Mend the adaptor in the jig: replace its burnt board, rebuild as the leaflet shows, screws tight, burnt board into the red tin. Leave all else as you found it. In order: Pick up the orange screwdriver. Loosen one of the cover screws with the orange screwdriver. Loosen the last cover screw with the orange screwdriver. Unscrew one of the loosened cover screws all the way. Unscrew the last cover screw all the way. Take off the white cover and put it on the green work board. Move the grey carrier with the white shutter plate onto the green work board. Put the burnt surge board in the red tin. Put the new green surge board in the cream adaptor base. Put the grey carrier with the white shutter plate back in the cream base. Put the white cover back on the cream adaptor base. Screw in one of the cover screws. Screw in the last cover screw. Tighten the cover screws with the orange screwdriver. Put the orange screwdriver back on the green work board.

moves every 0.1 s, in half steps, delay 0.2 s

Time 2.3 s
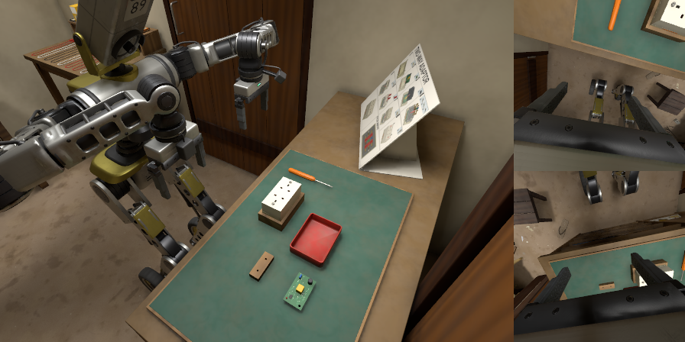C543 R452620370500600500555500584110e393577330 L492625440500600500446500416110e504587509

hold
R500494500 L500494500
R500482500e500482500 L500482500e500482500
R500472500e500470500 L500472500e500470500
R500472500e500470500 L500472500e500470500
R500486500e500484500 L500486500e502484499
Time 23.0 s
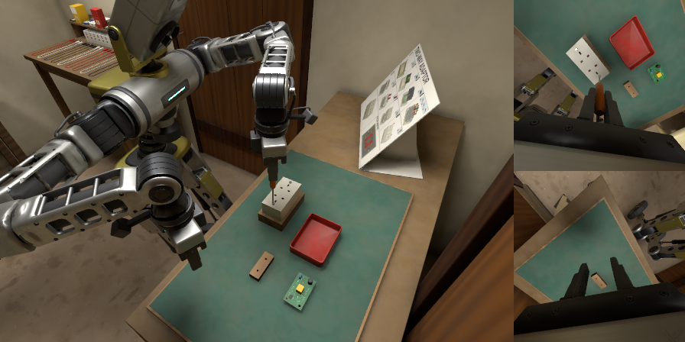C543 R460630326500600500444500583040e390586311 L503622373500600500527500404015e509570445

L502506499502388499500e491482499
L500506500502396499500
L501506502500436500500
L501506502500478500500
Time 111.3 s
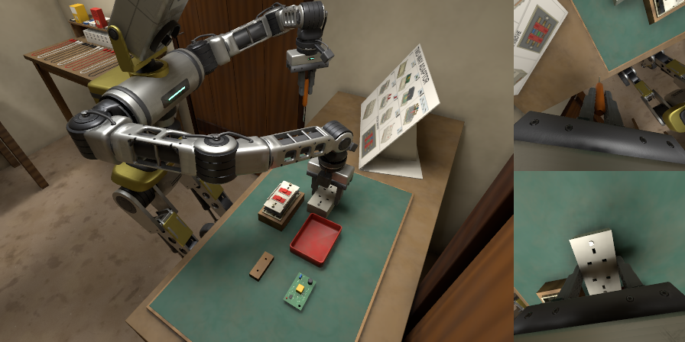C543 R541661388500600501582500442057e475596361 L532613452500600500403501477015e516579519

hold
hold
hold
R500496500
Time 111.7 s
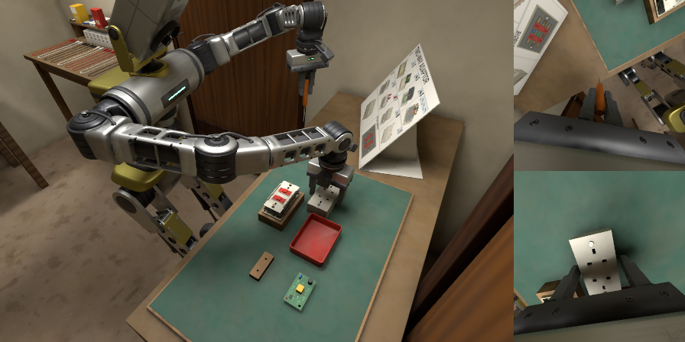C543 R541662388500600501582500442072e475596361 L532613452500600500403501477015e516579519

R500480500
R500458500
R500440500
R496430499
R475438496
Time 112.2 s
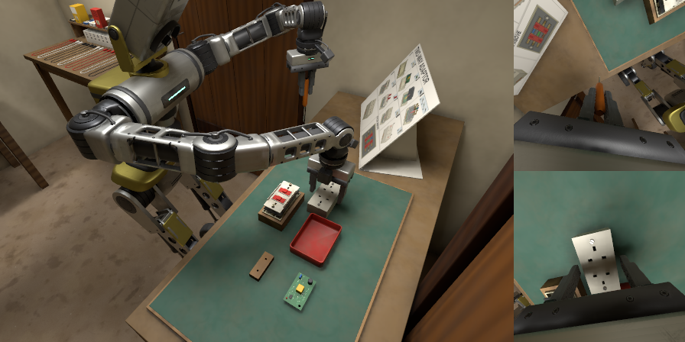C543 R541655388500600501582500442072e475592360 L532613452500600500403501477015e516579519

R450454492
R427474486e461468427
R409492484e452472422
R405500484
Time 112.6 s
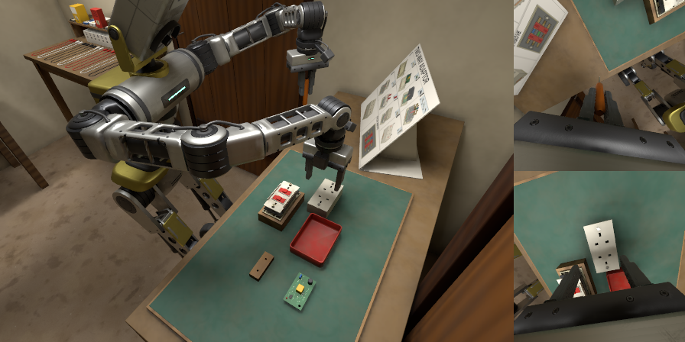C543 R533643387500600500582500443072e469584349 L532613452500600500403500477015e516579519

R411502483
R431504487
R455504493
R478502497
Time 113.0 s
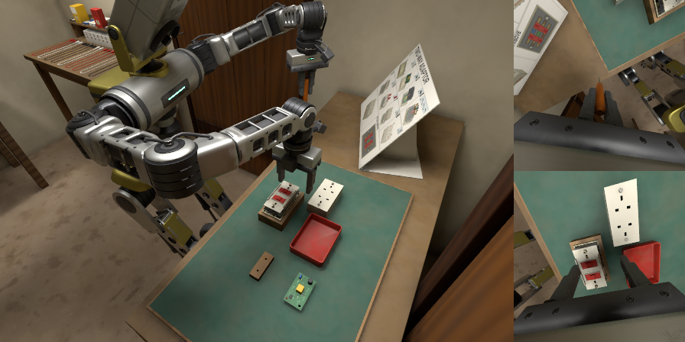C543 R514642383501600500582500442072e459581335 L532613452500600500403500477015e516579519

R493502498
hold
hold
hold
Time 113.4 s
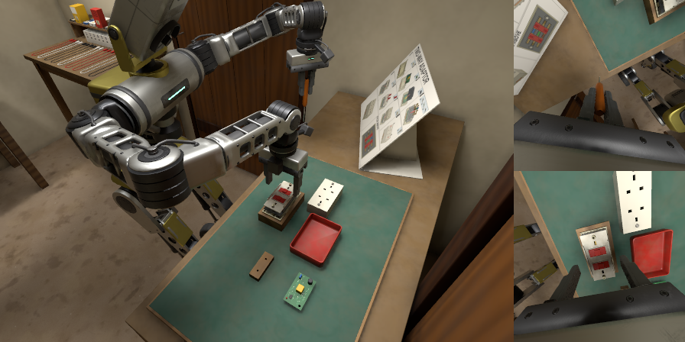C543 R510643382500600501582500442072e457581333 L532613452500600500403501477015e516579519

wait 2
R500516500498498501494
R500532500
R500540500
R500540500
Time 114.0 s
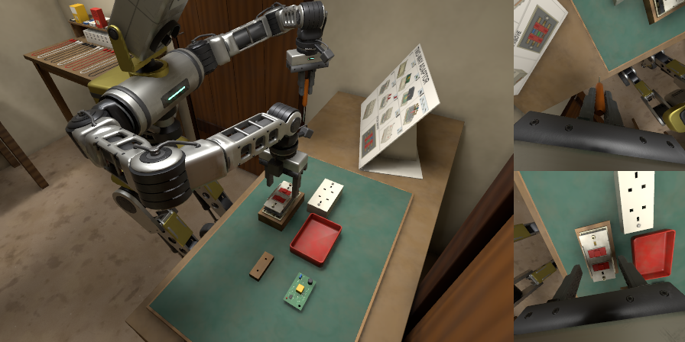C543 R510647382499600500582500443066e458583333 L532613452500600500403501477015e516579519

R498532501
R500522500
R500512500
hold
